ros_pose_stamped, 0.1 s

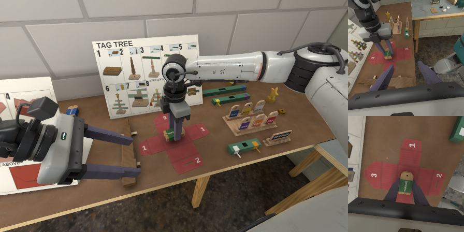R 487 -172 814, 0 0 -100, -100 0 0, 40. L 376 -4 919, 0 -73 -68, -100 0 0, 86. Base. Camera 147 -31 1246, 68 -27 -68, -38 -93 0
right_pose: {position: {x: 0.4869, y: -0.1724, z: 0.8141}, orientation: {x: -0.708, y: 0.706, z: 0.000, w: 0.000}}
right_gripper: {position: 0.0399}
left_pose: {position: {x: 0.3759, y: -0.0042, z: 0.9188}, orientation: {x: 0.650, y: -0.648, z: 0.281, w: 0.281}}
left_gripper: {position: 0.0860}
base: {forward: 0.0000, left: 0.0000, turn_left: 0.000}

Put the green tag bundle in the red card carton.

right_pose: {position: {x: 0.4864, y: -0.1729, z: 0.8118}, orientation: {x: -0.708, y: 0.706, z: 0.000, w: 0.000}}
right_gripper: {position: 0.0310}
left_pose: {position: {x: 0.3760, y: -0.0042, z: 0.9188}, orientation: {x: 0.650, y: -0.648, z: 0.281, w: 0.281}}
base: {forward: -0.0002, left: 0.0000, turn_left: 0.000}
